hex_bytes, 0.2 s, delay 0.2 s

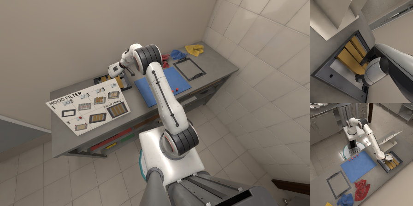R -352 739 687, -19 92 35, -90 -2 -44, 24, tips 20 34 177, 21 94 178, 9 64 89, -14 61 80, -31 59 72. Base. Camera 1640, 0 87 50, 100 0 0

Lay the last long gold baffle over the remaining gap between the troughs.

8137EA84C7F685B805F0B800800800800800800800800800800800800800800800800800800
